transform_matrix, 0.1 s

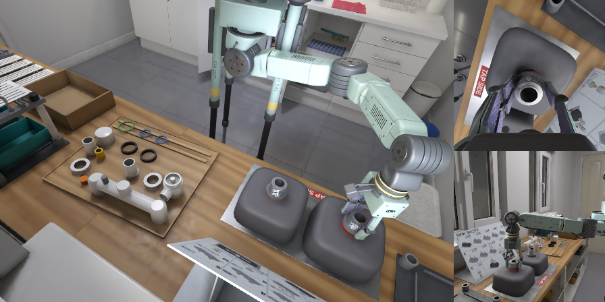R 689 430 116, 0 0 -100, 96 26 0, 56. Base. Camera 1087 167 659, -68 -15 -72, -29 95 7
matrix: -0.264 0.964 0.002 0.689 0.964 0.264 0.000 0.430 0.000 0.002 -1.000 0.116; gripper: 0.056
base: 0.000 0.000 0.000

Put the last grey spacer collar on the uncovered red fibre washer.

matrix: -0.264 0.964 0.001 0.689 0.964 0.264 0.000 0.430 -0.001 0.001 -1.000 0.109; gripper: 0.050
